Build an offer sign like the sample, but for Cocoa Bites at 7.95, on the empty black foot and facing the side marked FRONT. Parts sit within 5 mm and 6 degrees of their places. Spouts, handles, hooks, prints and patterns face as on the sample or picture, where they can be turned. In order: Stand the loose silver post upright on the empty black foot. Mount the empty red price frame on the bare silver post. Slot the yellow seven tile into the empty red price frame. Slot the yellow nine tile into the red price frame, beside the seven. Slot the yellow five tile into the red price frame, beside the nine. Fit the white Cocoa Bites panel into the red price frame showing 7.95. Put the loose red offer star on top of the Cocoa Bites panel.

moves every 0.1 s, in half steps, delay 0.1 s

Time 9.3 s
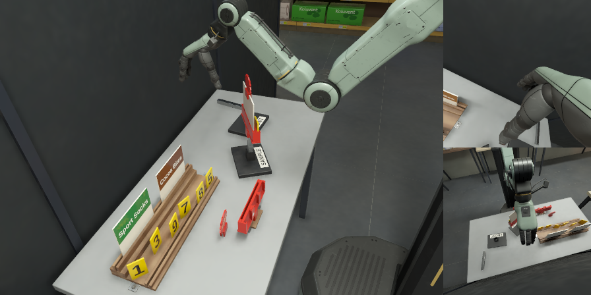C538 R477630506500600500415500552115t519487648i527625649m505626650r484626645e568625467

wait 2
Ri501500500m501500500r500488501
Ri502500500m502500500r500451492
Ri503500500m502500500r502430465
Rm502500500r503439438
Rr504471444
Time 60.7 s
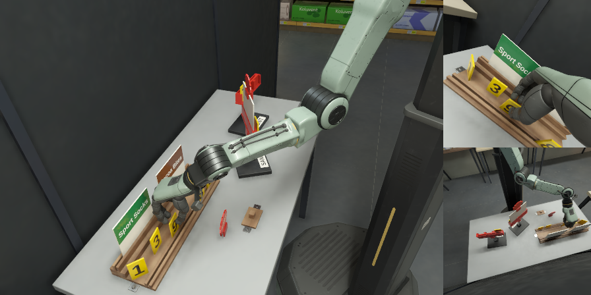C538 R454693414494600502405494530018t520537648i531573650m508575649r486548580e564626447

Rt500503500i500495500m500496500
Rt500503500i500495500m500496500
Rt500503500i500495500m500496500
Rt500503501i500494500m500496501
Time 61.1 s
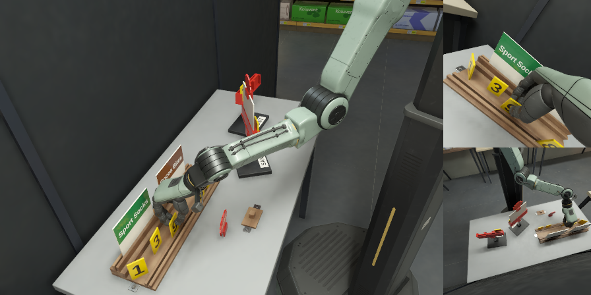C538 R454693414494600502405493530009t520541648i531567650m508570649r486548580e564626447

Rt500504500m500496500
Rt500504500m500495500
Rt500505499i499497499m500498499
Rt501513496i498493497m499495497r500500497
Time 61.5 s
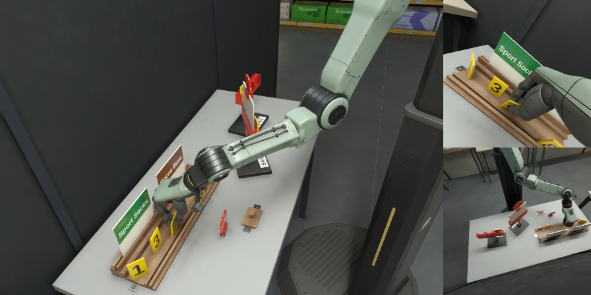C538 R454693414494600502405493530002t519543649i531563651m508566650r486548580e564626447

Rt502521492i497489495m499492495r500500496
Rt503523491i497489495m499490495
R500496500t503523491i497488495r500500497
R500478500r500500497
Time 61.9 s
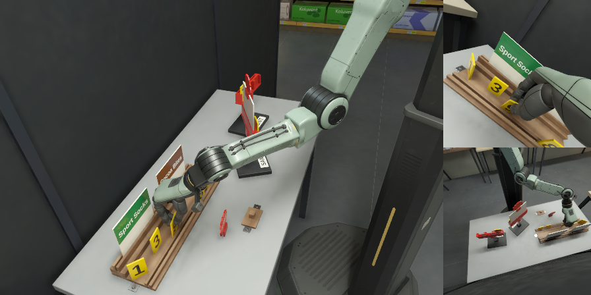C538 R454693414494600502405493530000t519545648i530562650m508565649r486548576e564626447

R502456504t503522492i497487495r500500497
R503442521r500501497
R506436539502502499500r500501497
R509442565504504498500
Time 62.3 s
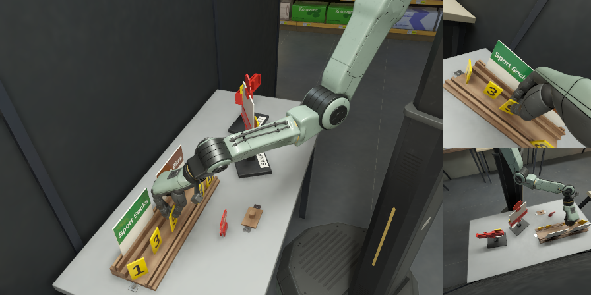C538 R454685416493600502405493530000t519545648i530562650m508565649r486549573e565627449

R514450584503506496500r500501497
R518456593503506496500
R519458595505506497500
R521460594505508496500r500502498
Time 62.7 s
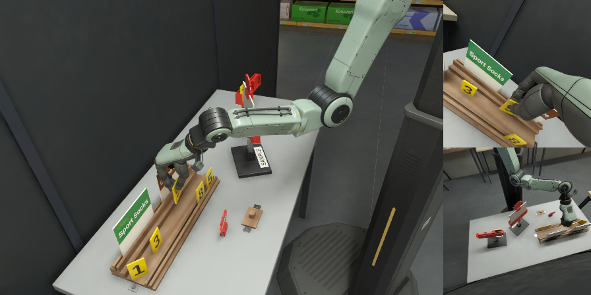C538 R457673433495600504406494533000t519545648i530562650m508565649r486550569e570630455

R523458595505508496500
R525460594505506497500
R527460593505506497500
R530462594505508496500
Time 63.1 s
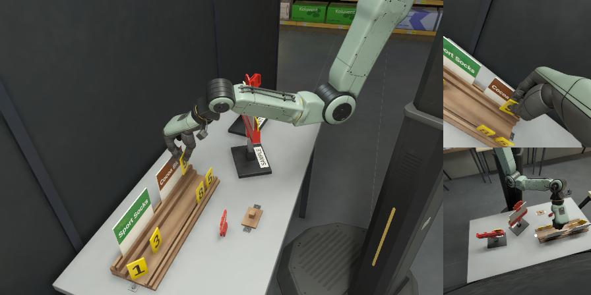C538 R463664454497600507408495538000t519545648i530562650m508565649r486552567e575632462

R532462594505508496500
R533464593505508496500
R535464592505508496500
R539464590505508496500
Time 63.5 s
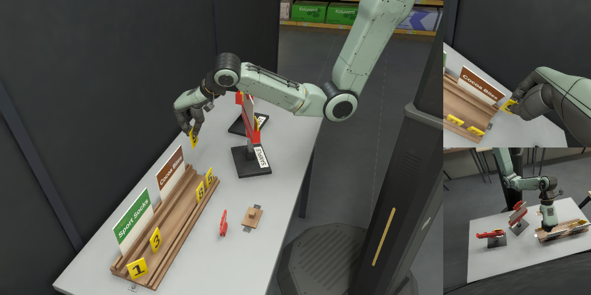C538 R470655475500600509410496543000t519545648i530562650m508565649r486552567e578633467

R541466589505506497500
R543468590505506497500
R545468589505508496500
R547468588506508495500
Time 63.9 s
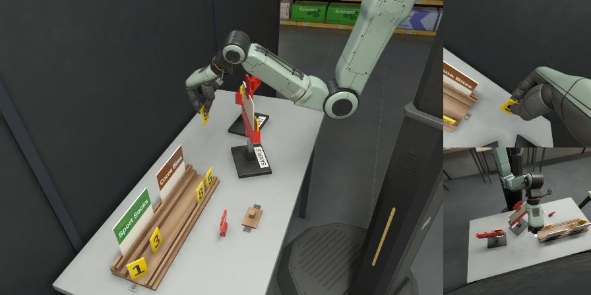C538 R479647495502599512412496547000t519545648i530562650m508565649r486552567e581634471

R549470588506508495500
R552472586505508496500
R554474585505508496500
R558474583505508497500
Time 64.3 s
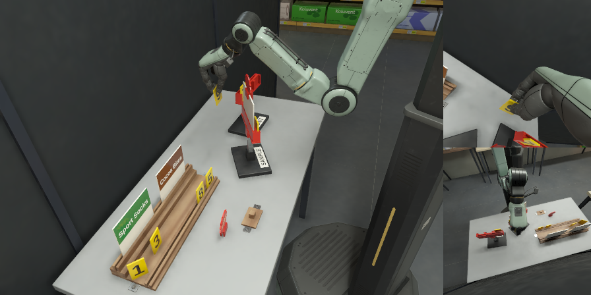C538 R491640515506599515415497552000t519545648i530562650m508565649r486552567e583634475

R559474582505508497500
R561476582505506496500
R561478582505506496500
R562482579505508496500
